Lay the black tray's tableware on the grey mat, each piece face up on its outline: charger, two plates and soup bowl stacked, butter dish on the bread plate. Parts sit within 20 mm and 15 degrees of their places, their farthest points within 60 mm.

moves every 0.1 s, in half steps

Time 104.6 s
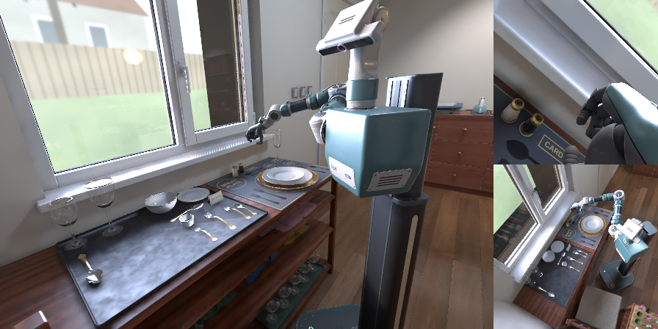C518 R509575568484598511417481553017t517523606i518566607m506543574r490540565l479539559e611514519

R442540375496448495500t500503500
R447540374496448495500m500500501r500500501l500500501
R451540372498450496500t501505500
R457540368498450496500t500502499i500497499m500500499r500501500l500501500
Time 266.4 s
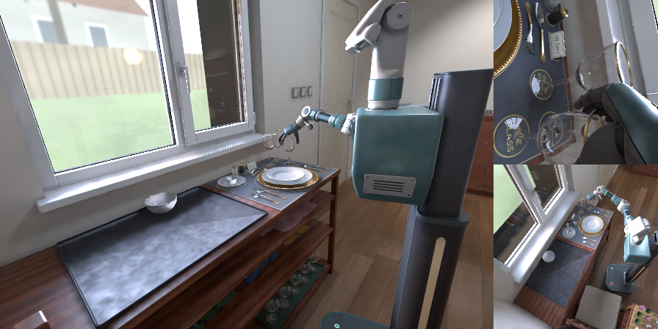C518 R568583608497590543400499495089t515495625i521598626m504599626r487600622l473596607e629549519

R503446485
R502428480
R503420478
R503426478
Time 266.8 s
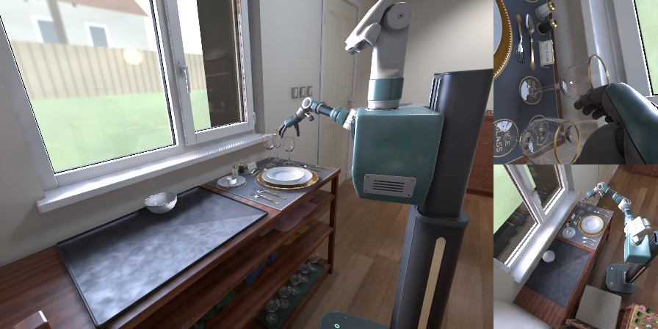C518 R568569605497590543400499495089t515495625i521598626m504599626r487600622l473596607e632544519

R502444484
R501472491
hold
hold
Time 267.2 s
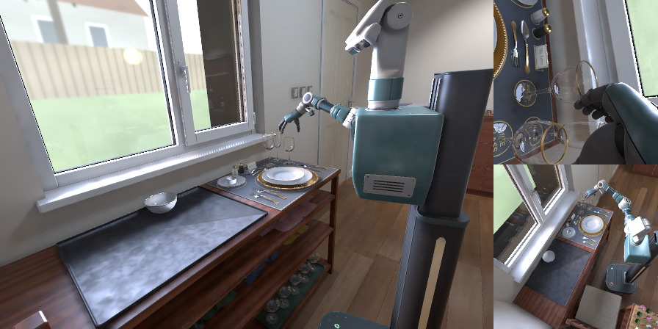C518 R568564604497590543400499496089t515495625i521598626m504599626r487600622l473596607e632543519

hold
R502498494
hold
R497494490t500504500i500495500m500495500r500495500l499494502
R489486485499500502500t500510500i500490500m500490500r500489500l500488503
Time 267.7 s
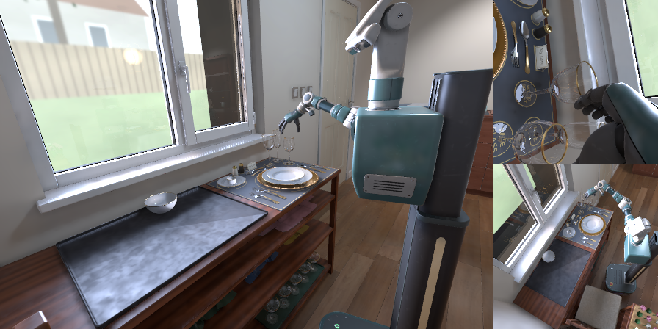C518 R568564603497590543400499495087t515495625i521597626m504598626r487599622l473594607e632542519

R472480470498498503500t500510500i500489500m500489500r500489500l500487502
R453476452497496505500t500509500i500490500m500489500r500489500l499491500
R433482432494496508500t500509500i500489500m500488500r500488500l499496498
R418492419491496509500t500509500i500489500m500488500r500488500l499494499
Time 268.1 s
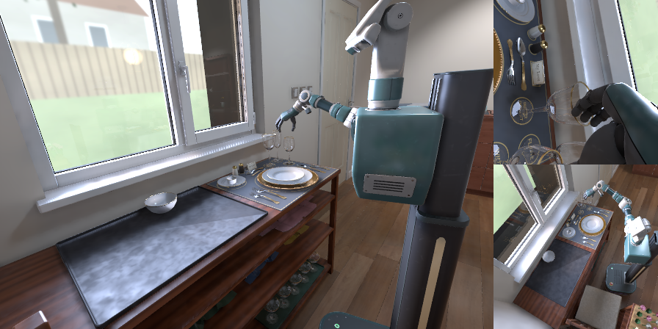C518 R559560595494591541400496494061t515507625i521583626m504584626r487584622l472579610e633542518

R407506409490496510500t500509500i500489500m500488500r500488500l500497500
R401518405491496513500t500509500i500495500m500494500r500495500l500495500e496508502
R401524405491496513500t500509500i500494500m500494500r500494500l500496500
R401526405491496513500t500500499m500498499
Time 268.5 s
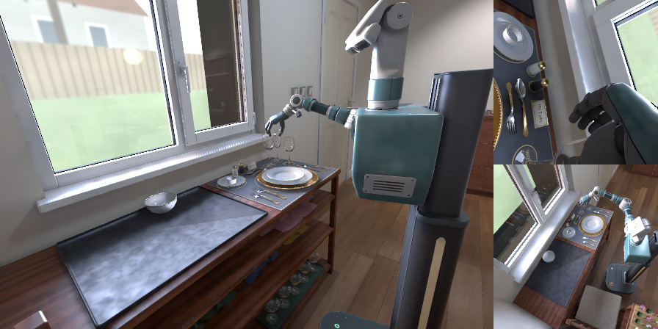C518 R539563577486593534401488492039t515519625i521573626m504573626r487573622l472573609e632544518

R401526405489494512500t500505499i500492499m500495499
R401526405489494512500t500504500i500498500m500498500
R400524406491496513500t500507499i500497499m500499500
R400526406491496513500t500501500i500502500
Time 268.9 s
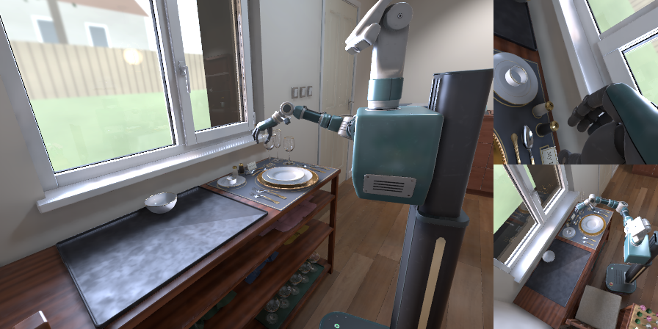C518 R519569558477594527403480490030t515523624i521568625m504569625r487570622l472572609e624553519

R401526405491496513500t500501500
R403526406491496513500
R403526406491498513500
R401526407491498513500
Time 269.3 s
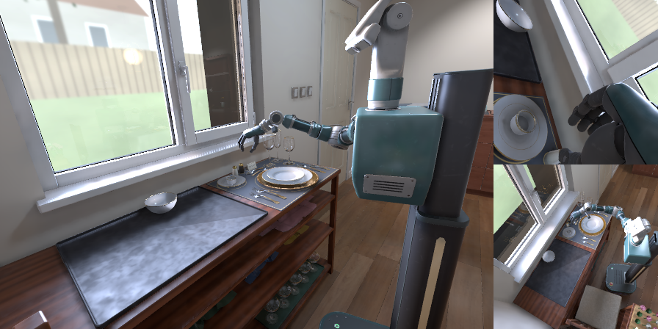C518 R499574540469593520405471489030t515524624i521569625m504569625r487570622l472572609e612563518

R401526405491498513500
R401526405491498513500
R401524405491498513500
R403526406491498513500
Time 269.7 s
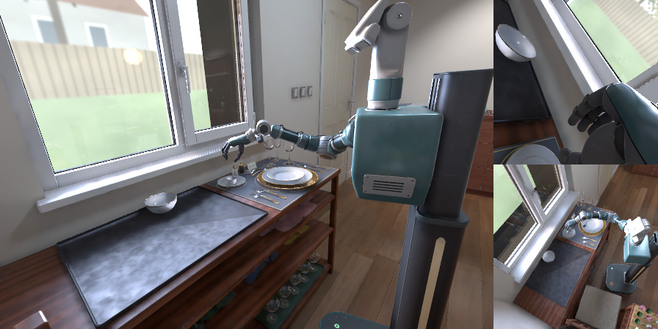C518 R478580521461591513408462490030t515524624i521569625m504569625r487570622l472572609e596573513

R403526406491498513500
R403528406491498513500
R400528406491498513500
R400526406491498513500
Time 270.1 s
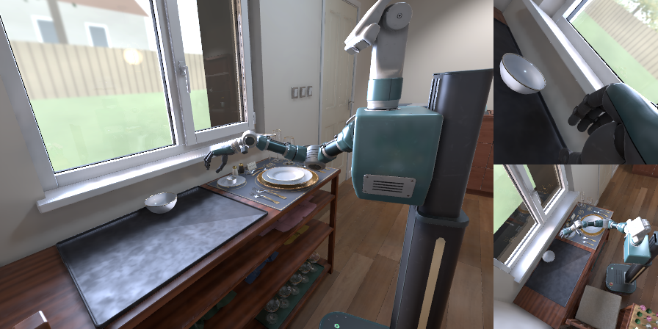C518 R458585502453588507412454492030t515524624i521569625m504569625r487570622l472572609e579581503

R403526406492500511500
R403526406491500513500
R409526410493500513500
R417522421493500513500
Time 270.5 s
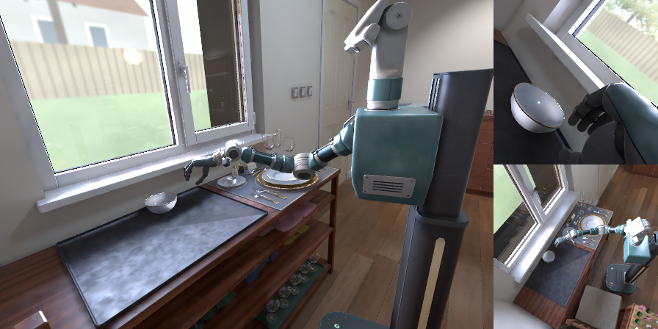C518 R437591484447584501416447495030t515524624i521569625m504569625r487570622l472572609e563586489

R437516437495500511500
R457512457495500507500
R476506475
hold
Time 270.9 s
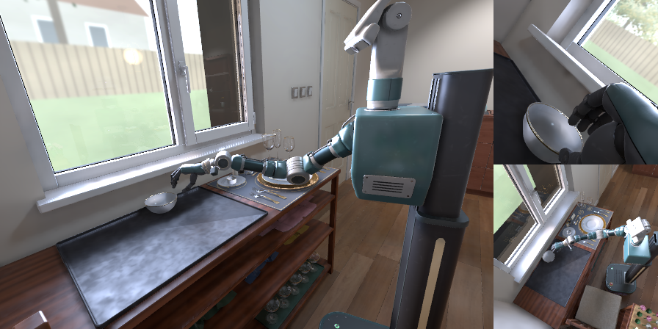C518 R427594474443582498418443496030t515524624i521569625m504569625r487570622l472572609e555586480

hold
hold
hold
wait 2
R500500497
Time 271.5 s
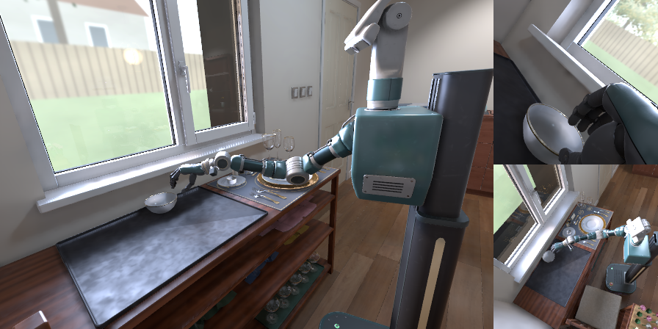C518 R427594474443582498418443496030t515524624i521569625m504569625r487570622l472572609e555586480

hold
hold
hold
R495514497
R490530497
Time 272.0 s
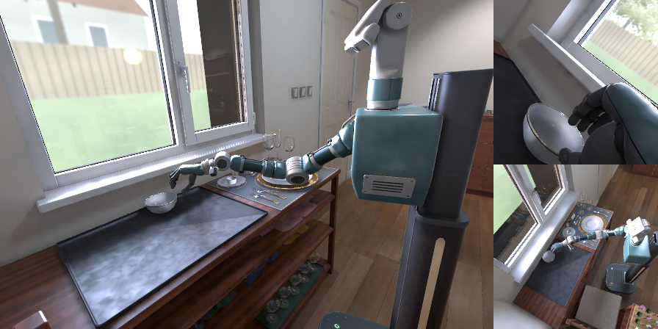C518 R426595474442582498418442496030t515524624i521569625m504569625r487570622l472572609e554586480

R482550494
R479556495
R479556495
R483544496
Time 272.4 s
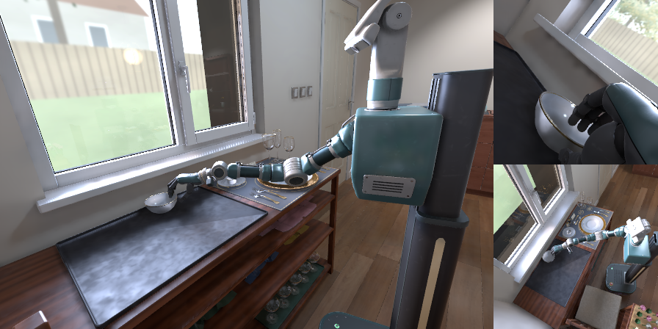C518 R422605474443582498418443496030t515524624i521569625m504569625r487570622l472572609e552586476

R490530497
R494518498
hold
hold
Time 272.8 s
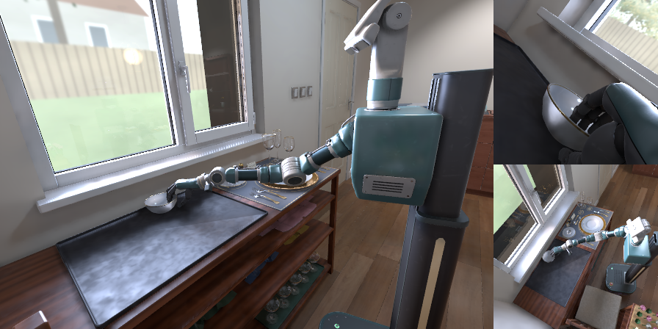C518 R420610474443582498418443496030t515524624i521569625m504569625r487570622l472572609e550585475

R502498497
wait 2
Rt500505500i500496500m500496500r500494500l500495500
hold
Rt500505500i500495500m500496500r500494500l500495500
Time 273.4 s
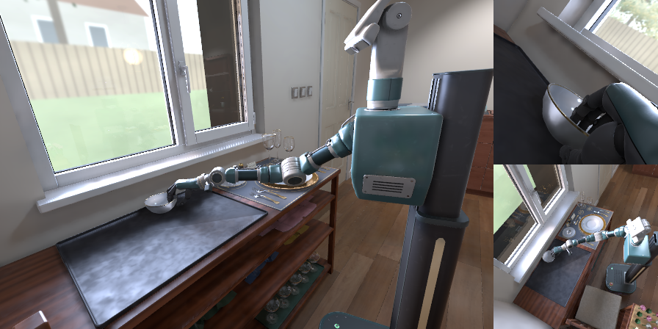C518 R420610474443582498418442496023t515528624i521566625m504566625r487565622l472568609e550585475

Rt500504500i500495500m500495500r500494500l501499500
Rt500504500i500495500r500494500
Rt499504500i500495500m500495500r500494500
Rt499504500i500495500m500495500r500494500
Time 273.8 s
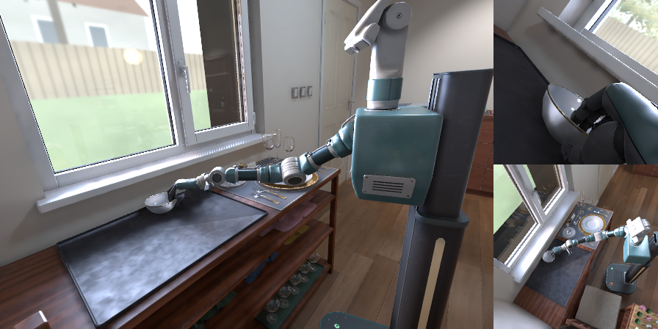C518 R420610474443582498418443496013t515533624i521560625m504561625r487558622l473568609e550585475

Rt500504500i500495500m500495500r500494500
Rt500504500i500495500m500495500r500494499
Rt500505500i500495500m500495500r500499499
Rt500500499i500495500m500495500
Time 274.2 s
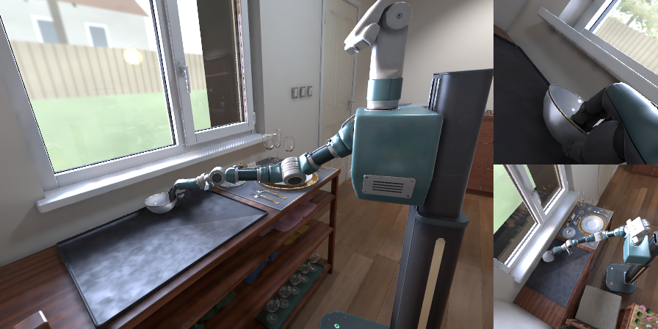C518 R420610474443582498418443496003t515536625i521555626m504554625r487555622l473568609e550585475

Rt500499500i500495500m500495500
Rt501510497i499495498m500499499r501498499
Rt502519494i499492496m500498498l500499500
R502496497t502521493i499493496
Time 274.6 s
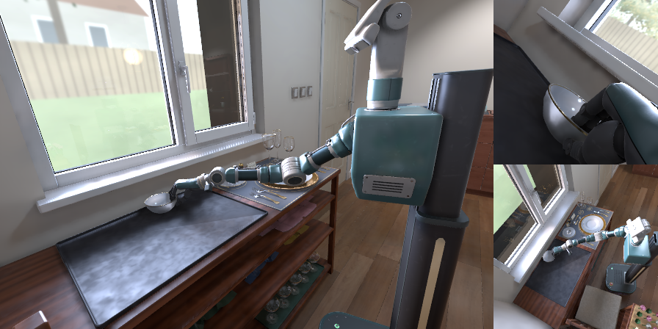C518 R420610474443582498418443496000t515538624i521553626m504553625r488555621l473568609e550585475

R502488497i500491496m501496498r500498499
R502478497t502519492i499488495r500497499l500498500
R502464497t501516494i499488496
R506452492t501518493i499488495
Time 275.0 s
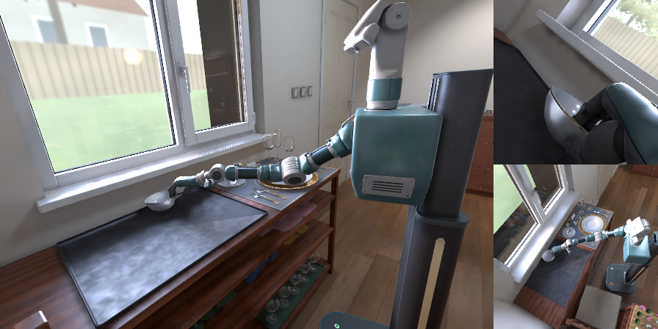C518 R420606474443582498418443496000t516539624i520554626m505552625r488554621l472566610e550585476

R513442485t501520492i500486495m500496498l501498499
R521440478t502523490i500485493m500495497l500498499
R527436475t502524489r500497499
R527444475l499500500
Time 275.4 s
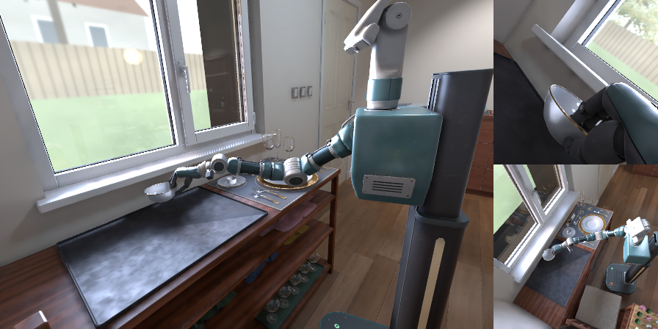C518 R424594470443582498418443496000t517539624i523553625m504552624r488554621l473565609e552586477

R521458481m500496498
R512476487
R506488492l500499500
R502496497500500503500
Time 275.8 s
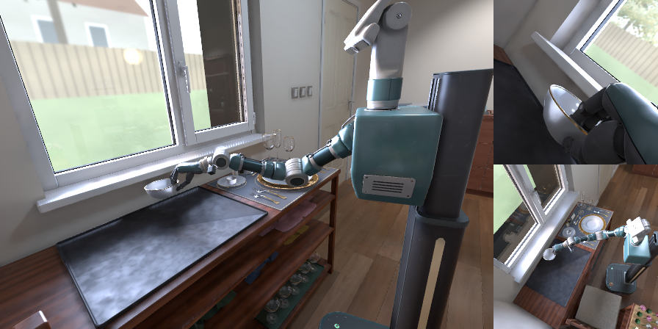C518 R426590468443582498418443496000t517539624i524553625m504552624r487554621l473566609e553587477

hold
hold
R515496503500506500500
R535496510500512500500
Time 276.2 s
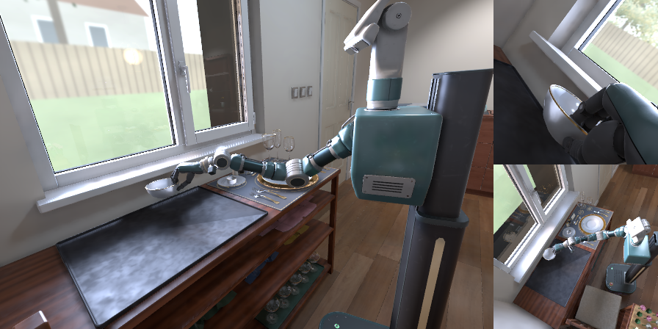C518 R428590469443582500418443499000t517539624i524553625m504552624r487554621l473566609e554588477

R564498524499522502500t500524490i496485494r501497499l501499500
R588498536500530503500e564556497
R610498549502540501500e577562491
R621496554502544501500
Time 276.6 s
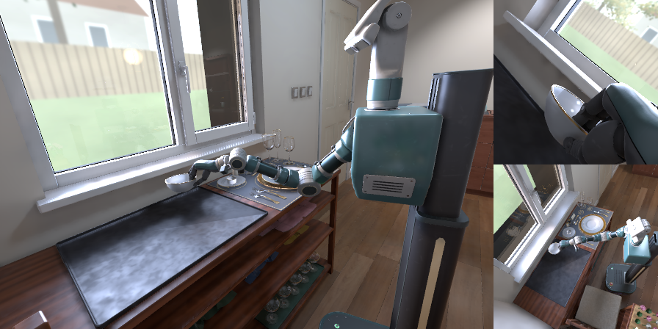C518 R443590476443581510420442513000t516539624i520554626m504552624r488554621l473565609e566598476

R627498556500548500500
R627498556500548500500
R627498556500548500500
R626498558501548498500
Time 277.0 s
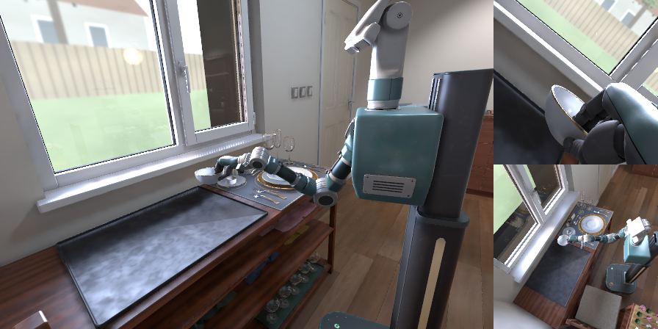C518 R472590490450581529430442541000t516539624i520554626m504552624r488553621l474565609e582609471

R626498558501548498500t501524490m500497499l499500500e563528481
R626496558501548498500e562522483
R626498558501548498500e560518481
R626498558501548498500e556516481
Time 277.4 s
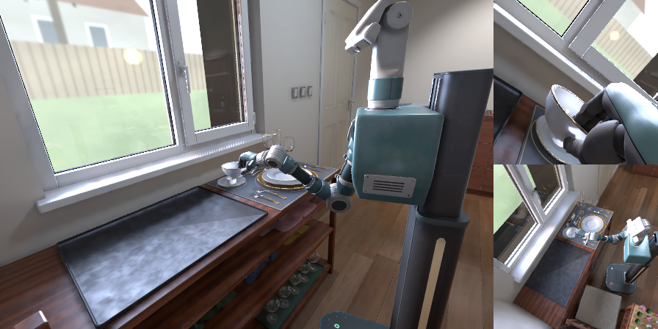C518 R497590503462582543447442562000t515539624i520554626m504552625r488553621l473565609e594614467

R626498558501548498500
R626496558503548500500
R625498560501548498500
R623500558501548498500e546504491
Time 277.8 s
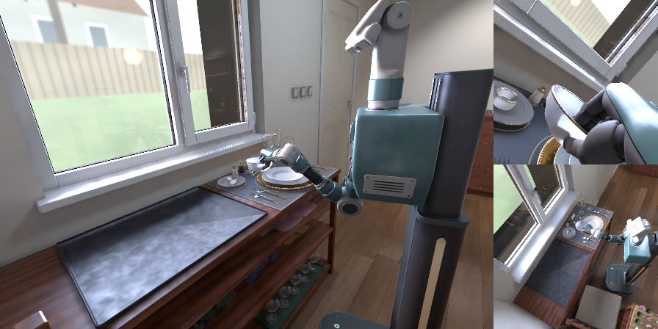C518 R523589515478582553469442576000t515539624i520554626m504552625r488553621l473565609e605616463

R621500557501546498500e543502494
R617502557501544498500e542500496
R601514548501538498500e540502489
R578526536501530498500e540502485
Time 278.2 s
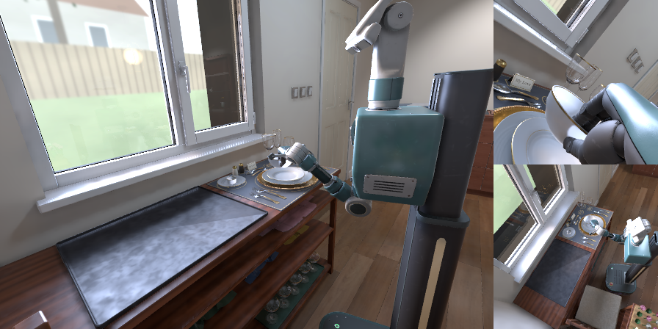C518 R545591526493582557491442581000t515539624i520554626m504552625r488553621l473565609e614617461

R546544521501520498500e538502478
R522552511e535502476
R506552502e530502479
R503544500t500523490i500484493l500499500e524500483
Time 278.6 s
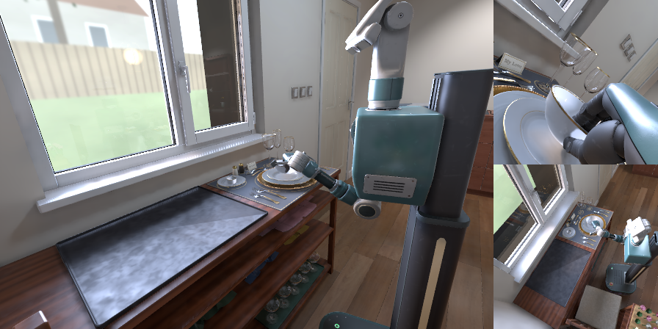C518 R549601529497582557496443582000t515539624i520554626m504552625r488553621l473565609e620617457

R501534496e518500488
R501526496e511500491
R500516497e506500495
R501508498e505498496
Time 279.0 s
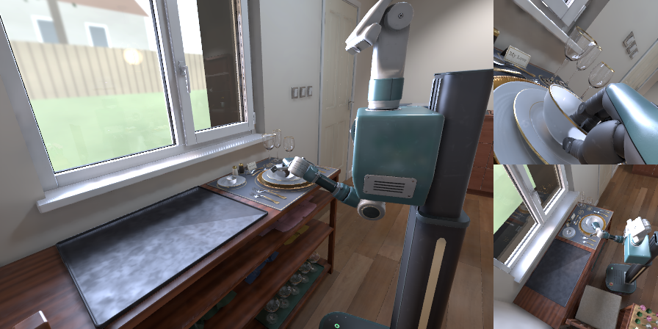C518 R549606529497582557496443582000t516538624i523553626m504552625r488554621l473565609e623617455

R501502498e503498500
Re502500501
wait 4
Rt499518492i497489495m500498499
Rt500506498i499496499m500499500r500499500l500499500
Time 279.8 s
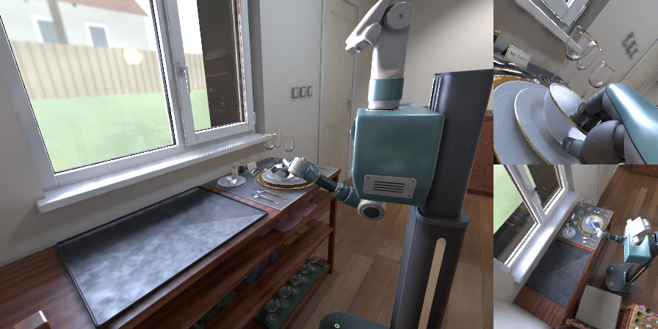C518 R549607529497582558496442582000t516538624i523553626m504552625r488554621l473565609e623617454

Rt500499500i500501500m500501500r500501500l500501500
Rt500499500i501502500m500502500r500502500l500502500
Rt500499500i501502500m500502500r500502500l500503500
Rt500499500i501503500m500503500r500503500l500503500
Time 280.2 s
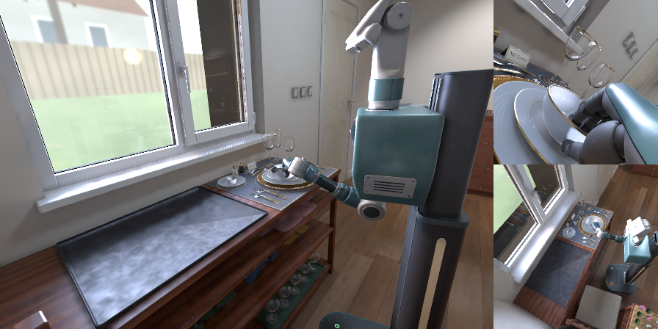C518 R549607529497582558496442582004t516535625i524555626m504553625r488556622l474567609e623617455

Rt500496500i500507500m500507500r500506500l500505500
Rt499489499i499511499m500512500r500509500l499510500
Ri498510500m500511501r500510500l499508500
Rt499495500l499504500
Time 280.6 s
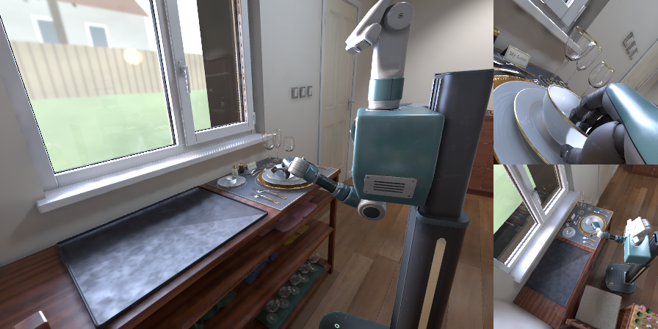C518 R549607529497582558496442582023t515527624i523565625m504564625r488564622l473576609e623617454

Ri498503500l500498500
Ri499501500m500501500r499501500l500496500
R501498496l500496500
R500488493l500496500
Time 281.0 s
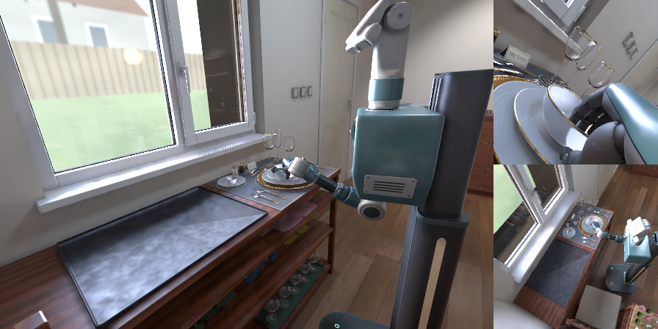C518 R549606528497582558496442582026t515526625i521568625m504567625r487568622l472573609e623617454

R502472487l500496500
R501450478
R499434470500502500500l500499500
R492424460e450502516
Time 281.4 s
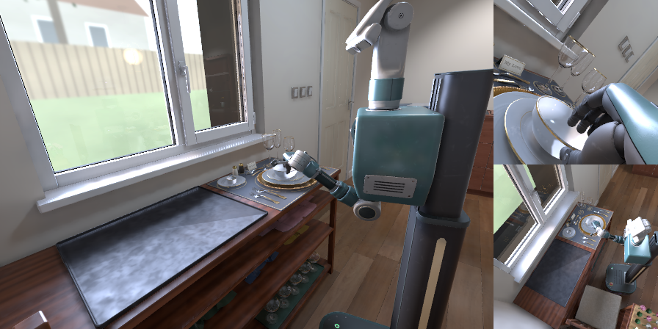C518 R549596524498582558497442582026t515526625i521568625m504567625r487568622l472570609e619618455

R479420450
R460422439
R441428428
R431430421e376488498
